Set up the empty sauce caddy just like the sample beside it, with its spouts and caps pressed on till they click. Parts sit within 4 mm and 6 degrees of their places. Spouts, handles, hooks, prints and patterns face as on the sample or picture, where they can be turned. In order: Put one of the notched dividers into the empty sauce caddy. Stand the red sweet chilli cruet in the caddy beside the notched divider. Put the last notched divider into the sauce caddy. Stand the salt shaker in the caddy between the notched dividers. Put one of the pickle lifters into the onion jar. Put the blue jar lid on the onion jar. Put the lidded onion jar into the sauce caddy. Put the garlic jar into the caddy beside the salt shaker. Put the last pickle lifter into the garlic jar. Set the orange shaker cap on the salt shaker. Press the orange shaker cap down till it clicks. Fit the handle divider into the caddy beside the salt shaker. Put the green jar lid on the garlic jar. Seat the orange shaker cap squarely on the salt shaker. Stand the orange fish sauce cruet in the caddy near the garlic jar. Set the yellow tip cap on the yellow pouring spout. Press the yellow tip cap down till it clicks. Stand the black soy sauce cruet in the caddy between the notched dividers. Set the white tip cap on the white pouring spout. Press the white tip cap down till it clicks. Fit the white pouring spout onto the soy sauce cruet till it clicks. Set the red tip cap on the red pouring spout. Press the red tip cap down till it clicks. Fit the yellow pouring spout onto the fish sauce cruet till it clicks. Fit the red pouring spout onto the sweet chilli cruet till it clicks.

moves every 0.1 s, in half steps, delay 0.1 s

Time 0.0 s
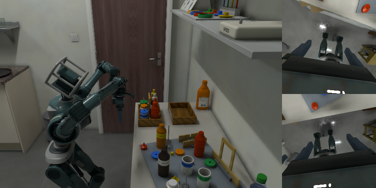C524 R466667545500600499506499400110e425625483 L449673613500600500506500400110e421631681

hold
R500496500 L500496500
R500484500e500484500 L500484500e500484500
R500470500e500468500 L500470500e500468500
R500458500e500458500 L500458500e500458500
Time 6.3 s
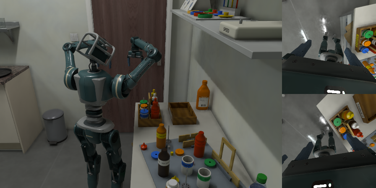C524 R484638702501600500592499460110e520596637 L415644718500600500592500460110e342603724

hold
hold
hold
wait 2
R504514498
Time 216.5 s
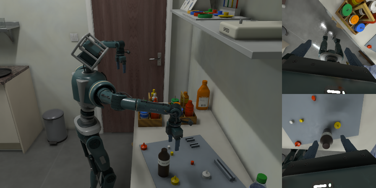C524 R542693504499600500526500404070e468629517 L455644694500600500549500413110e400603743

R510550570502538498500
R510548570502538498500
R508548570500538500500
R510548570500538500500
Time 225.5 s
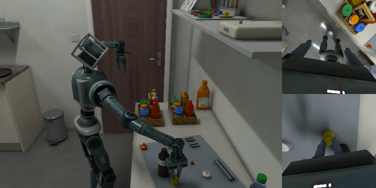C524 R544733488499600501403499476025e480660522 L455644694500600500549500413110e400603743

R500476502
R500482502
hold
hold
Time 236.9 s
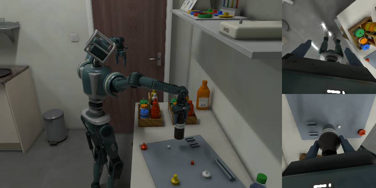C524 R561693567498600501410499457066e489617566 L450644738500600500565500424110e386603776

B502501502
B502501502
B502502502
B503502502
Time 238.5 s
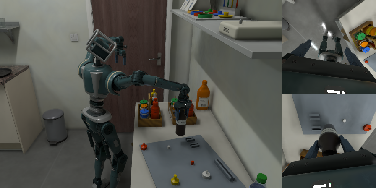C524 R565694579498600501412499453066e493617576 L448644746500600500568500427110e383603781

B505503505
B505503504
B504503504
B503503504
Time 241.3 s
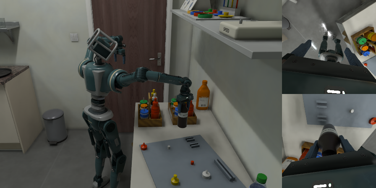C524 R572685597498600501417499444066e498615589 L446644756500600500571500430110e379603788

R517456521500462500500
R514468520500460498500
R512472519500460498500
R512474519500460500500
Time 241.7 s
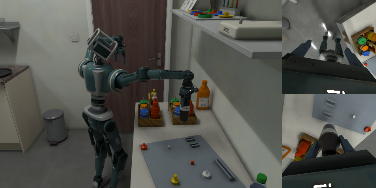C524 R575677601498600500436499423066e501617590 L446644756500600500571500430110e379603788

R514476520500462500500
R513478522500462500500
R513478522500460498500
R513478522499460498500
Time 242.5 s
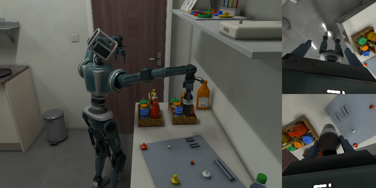C524 R581670609499600500486499401066e507618595 L446644756500600500571500430110e379603788

R510482525500460500500
R512482526500460498500
R512484528500460500500
R512484528500462500500
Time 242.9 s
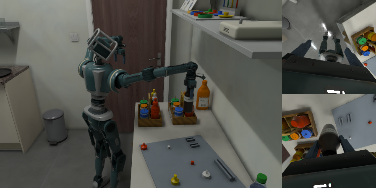C524 R584667615499600499519500402066e511619599 L446644756500600500571500430110e379603788

R512484528500462500500
R510484527500460500500
R510484527500460500500
R510484527500460498500
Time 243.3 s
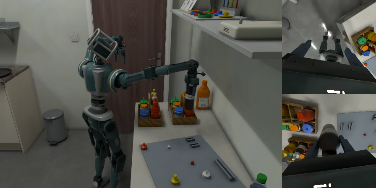C524 R586665620499600499544500410066e514618603 L446644756500600500571500430110e379603788

R510486527500460498500
R509486529498462500500
R509486529498462500500
R507484529500460500500
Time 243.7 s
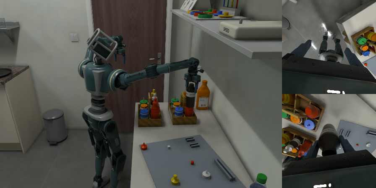C524 R589663626500600499571499429066e517616609 L446644756500600500571500430110e379603788

R507486529500460500500
R507486529500460500500
R507486529500460500500
R505486528500462500500
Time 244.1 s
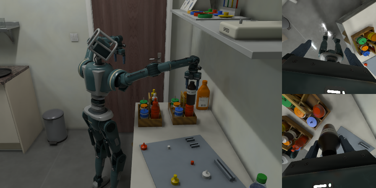C524 R591661631500600499587500450066e519615612 L446644756500600500571500430110e379603788

R505484530500462500500
R505484530500460500500
R505486530500460500500
R505486530500460500500
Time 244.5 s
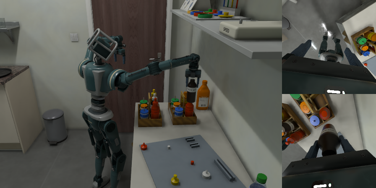C524 R593659638500600500598500481066e521614619 L446644756500600500571500430110e379603788

R503486530500462500500
R503486530500462500500
R503484530500460500500
R503486530500460500500
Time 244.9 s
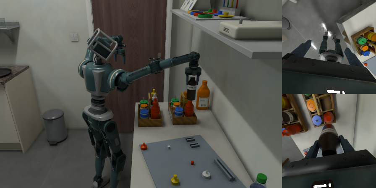C524 R594657644500600500599500511066e523613624 L446644756500600500571500430110e379603788

R503486530500460500500
R502486532500462500500
R500486531500462498500
R500486531500460498500
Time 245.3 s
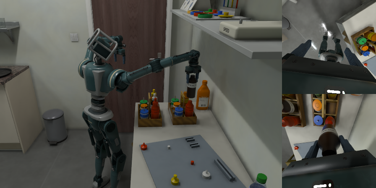C524 R595655650500600500593500536066e524613629 L446644756500600500571500430110e379603788

R500488531498460500500
R500488533500460500500
R498490532500462500500
R499488531500462500500
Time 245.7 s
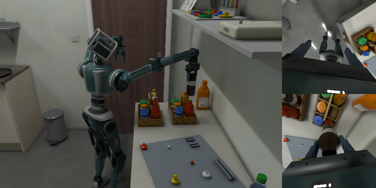C524 R596653658500600500576499565066e525613635 L446644756500600500571500430110e379603788

R499490531500460500500
R498492532500460500500
R498494534500462500500
R498494534500462500500
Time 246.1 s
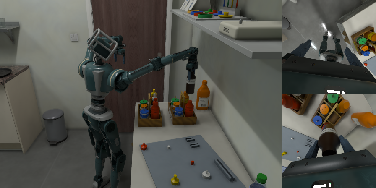C524 R596653664500600500557500582066e526613639 L446644756500600500571500430110e379603788

R495496536500460500500
R494502542500460500500
R492512548500462500500
R493534546500470500500e501502513
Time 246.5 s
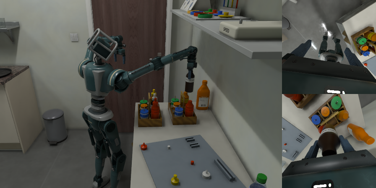C524 R595653673500600500527500596066e527615646 L446644756500600500571500430110e379603788

R494552540500480500500
R497550522500490500500
R499538506
R498516500
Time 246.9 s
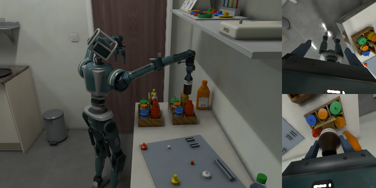C524 R594663680500600500514500599066e528616646 L446644756500600500571500430110e379602788

hold
hold
hold
hold
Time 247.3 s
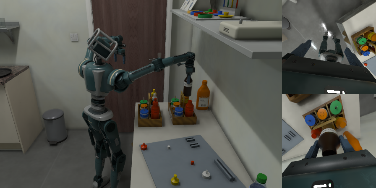C524 R594666680500600500514500599066e528617645 L446644756500600500571500430110e379602788

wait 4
R496494499
hold
hold
hold
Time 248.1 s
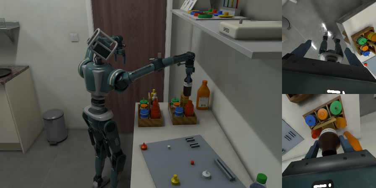C524 R594666680500600500514500599066e528616645 L446644756500600500571500430110e379602788

R501506496
R502518490500502498500
R501524486
R501522488500502498500
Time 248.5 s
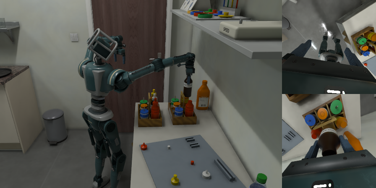C524 R594669679500600500515500599066e528618642 L446644756500600500571500430110e379602788

R500530494
R500538500500502500500
R500548500
R500550500
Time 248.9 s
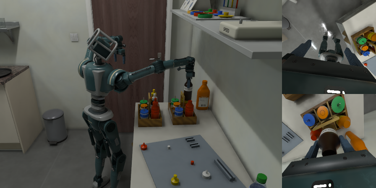C524 R595676677501600500516499599066e529619640 L446644756500600500571500430110e379602788

R498552500
R498552501
R498552501
R500552502
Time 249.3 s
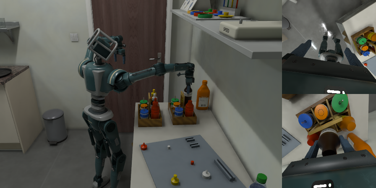C524 R595690677501600500516499599066e531625639 L446644756500600500571500430110e379602788

R500552500
R498552500
R498552500
R498550501
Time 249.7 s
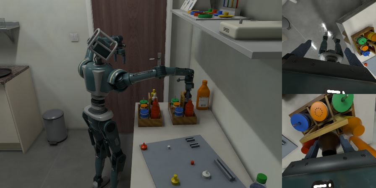C524 R595703677501600500516499599066e532630639 L446644756500600500571500430110e379602788

R500540502e503512511
R500530500e502502517
R498516500e501498513
R498506500e500496508
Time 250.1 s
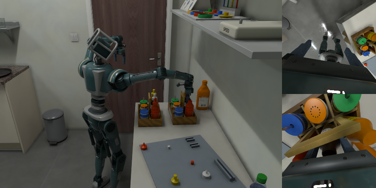C524 R595712677501600500516500599066e533632642 L446644756500600500571500430110e379603788

Re499496504
hold
hold
hold
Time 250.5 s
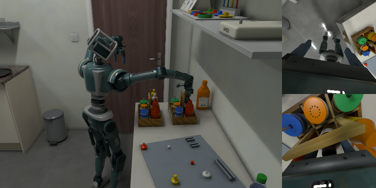C524 R595712677501600500516500599066e533631642 L446644756500600500571500430110e379603788

R500504500502500500508
hold
R500504500500500500500
hold
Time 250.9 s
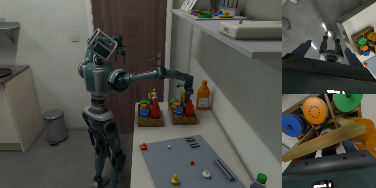C524 R595713677501600501516499599074e533632642 L446644756500600500571500430110e379603788

R498498500
R498486500
R500468498
R500440498
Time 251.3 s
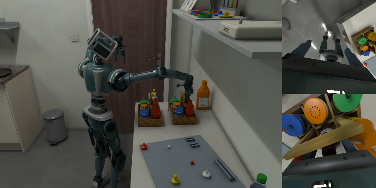C524 R595711677501600501516499599074e533631642 L446644756500600500571500430110e379603788

R500414500
R498402500
R498406500
R500428500
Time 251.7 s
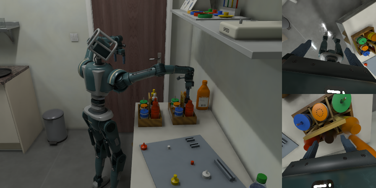C524 R594693677501600501516499599074e531625640 L446644756500600500571500430110e379603788

R500456500
R500480500e495488505
hold
hold
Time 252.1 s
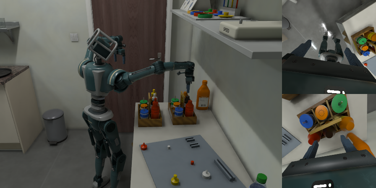C524 R594684677501600501516499599074e529620640 L446644756500600500571500430110e379603788

hold
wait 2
R502502500
hold
hold
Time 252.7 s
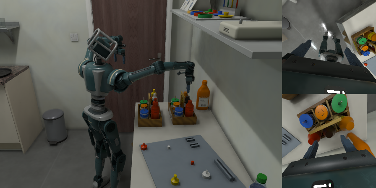C524 R595684677501600501516499599074e529620641 L446644756500600500571500430110e379603788

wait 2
B499499500
B498498500
R500502498 B496497500
B495496500
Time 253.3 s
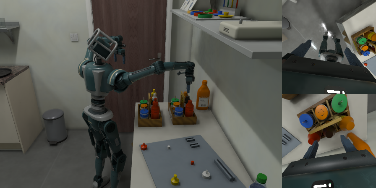C524 R595684677501600501516499599074e529620640 L446644756500600500571500430110e379603788

B495495500
B494494500
B493493500
B493493500
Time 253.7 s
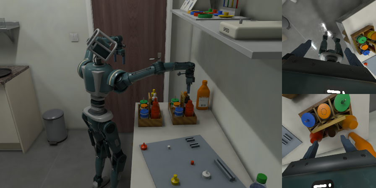C524 R595685673501600501516499599074e529621636 L446644752500600500571500430110e379603784

B493493500
B492493500
B492493500
B493494500
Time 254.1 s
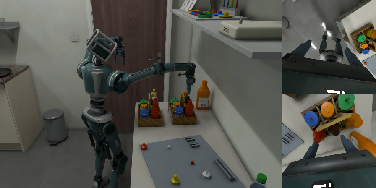C524 R595685669500600501516499599074e529621631 L445644748500600500571500430110e379603779

B494494500
B494495500
B495495500
B496496500
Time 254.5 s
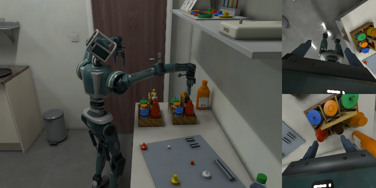C524 R594685665500600501516499599074e529621628 L445644744500600500571500430110e379603776

B497497500
hold
B499499500
B497497500
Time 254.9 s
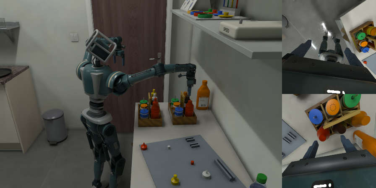C524 R594685663501600501516499599074e529621627 L445644742500600500571500430110e379603774

B493493500
B487489500
B482484499
B477479499
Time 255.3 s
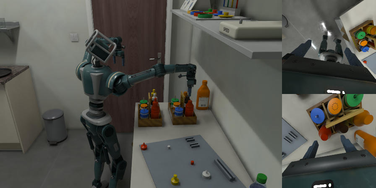C524 R594685659500600501516499599074e529621620 L445644738500600500571500430110e378603768

B473475500
R500500498 B469472500
B466469500
B464466500
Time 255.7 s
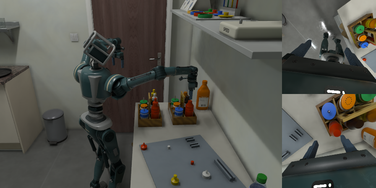C524 R594685642501600501516499599074e528620602 L445644721500600500571500430110e378603750

B462464500
B460463499
B459463499
B459463500
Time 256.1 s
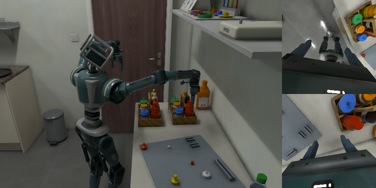C524 R593685618500600501517499599074e527620579 L444644698500600500571500430110e377603727

B460463500
B462464500
B464466500
B467469500
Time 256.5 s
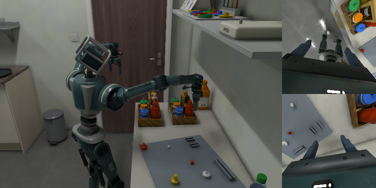C524 R592685595501600501517499599074e527620556 L443644674500600500571500430110e377603704

B470472499
B473476499
B477480500
B482484500
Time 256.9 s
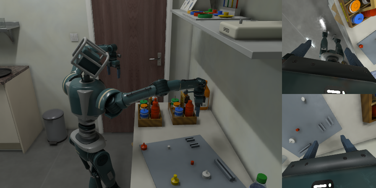C524 R592685577500600501517499599074e526620540 L443644657500600500571500429110e376603688

B488488500
B493493500
hold
hold
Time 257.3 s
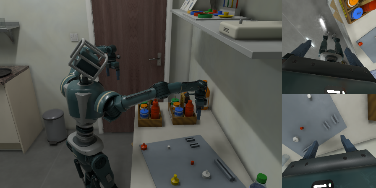C524 R592685571500600501517499599074e526620535 L443644651500600500571500429110e376603683

R498514501
R494534499500504500500
R481556493500514500500
R466570489500524500462
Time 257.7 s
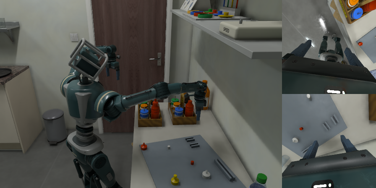C524 R591688572500600501518499598074e526621534 L443644651500600500571500429110e376603683

R448572487500532500500
R434568484500538500500
R424560481500540500500
R420556480500540500500e484488457
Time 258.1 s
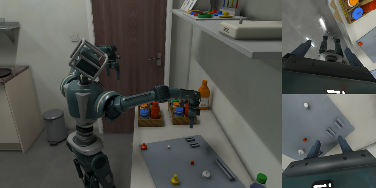C524 R580703569501600501539499592054e525622525 L443644651500600500571500429110e376603683

R418554480500540500500e484486465
R417552479498540501500
R417552479500540502500
R420556480500540500500
